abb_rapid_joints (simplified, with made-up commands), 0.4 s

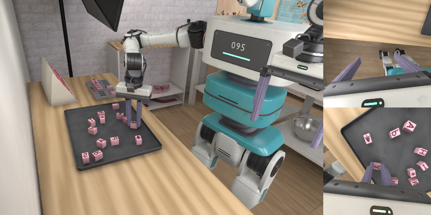R joints 62 64 -73 124 -104 90 20, 361 -267 30, 0 0 -100, 63 -78 0, 27. L joints 105 63 -71 132 118 -109 77, 290 241 255, 0 0 -100, 4 -100 0, 128. Torso joints 388. Base. Camera 810 375 530, -60 -64 -48, -75 66 6
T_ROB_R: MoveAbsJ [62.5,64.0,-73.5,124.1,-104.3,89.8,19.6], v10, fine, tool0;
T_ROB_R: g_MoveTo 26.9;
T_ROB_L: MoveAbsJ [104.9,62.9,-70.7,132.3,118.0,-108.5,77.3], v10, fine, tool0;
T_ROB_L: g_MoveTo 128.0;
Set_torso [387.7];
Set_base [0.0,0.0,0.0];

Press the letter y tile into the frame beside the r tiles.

T_ROB_R: MoveAbsJ [66.1,67.5,-69.8,125.8,-98.5,93.6,16.2], v150, fine, tool0;
T_ROB_R: g_MoveTo 0.0;
T_ROB_L: MoveAbsJ [105.0,62.8,-70.7,132.3,118.1,-108.5,77.4], v10, fine, tool0;
